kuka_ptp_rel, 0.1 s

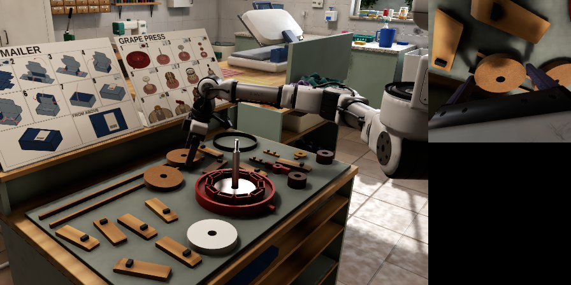R joints 51 86 -87 79 -90 76 -18, 876 -75 924, 21 20 -96, -71 70 -1, 110. Torso joints 670. Base. Camera 94 712 1412, 61 -70 -37, -75 -66 2

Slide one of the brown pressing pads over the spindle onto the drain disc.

PTP_REL {A1 0.02, A2 0.00, A3 -0.02, A4 0.06, A5 -0.04, A6 -0.03, A7 0.14}
GRIP(70.0)
